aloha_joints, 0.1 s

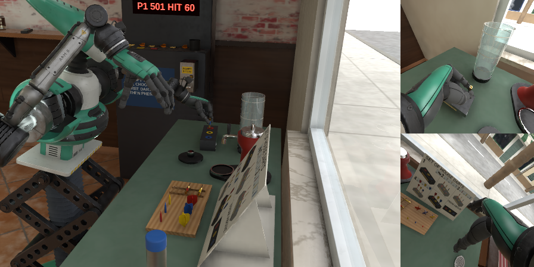R joints 111 79 -49 117 93 -105 36, 402 -326 407, 0 1 -100, 100 0 0, 96, tips 15 -12 123, 21 106 124, 4 106 125, -13 107 122, -28 104 102. L joints 106 109 -107 136 38 -46 112, 470 376 137, 50 -41 -76, -63 -77 0, 0, tips 15 -36 124, 16 -54 126, 6 -44 65, -10 -43 57, -22 -41 52. Torso joints 199. Base. Camera 662 -1153 669, -14 92 -36, 99 16 2
[1.855, 1.900, -1.867, 2.366, 0.665, -0.801, 1.959, 0.00, 0.015, -0.036, 0.124, 0.016, -0.054, 0.126, 0.006, -0.044, 0.065, -0.010, -0.043, 0.057, -0.022, -0.041, 0.052, 1.943, 1.384, -0.862, 2.036, 1.617, -1.837, 0.633, 1.00, 0.015, -0.012, 0.123, 0.021, 0.106, 0.124, 0.004, 0.106, 0.125, -0.013, 0.107, 0.122, -0.028, 0.104, 0.102, 0.199, 0.000, 0.000, 0.000]

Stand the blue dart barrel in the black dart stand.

[1.839, 1.955, -1.922, 2.338, 0.608, -0.691, 2.009, 0.00, 0.016, -0.043, 0.122, 0.017, -0.046, 0.123, 0.006, -0.044, 0.065, -0.011, -0.043, 0.057, -0.021, -0.041, 0.053, 1.941, 1.384, -0.864, 2.035, 1.614, -1.834, 0.631, 1.00, 0.015, -0.012, 0.123, 0.021, 0.106, 0.124, 0.004, 0.106, 0.125, -0.013, 0.107, 0.122, -0.028, 0.104, 0.102, 0.199, 0.000, 0.000, 0.000]
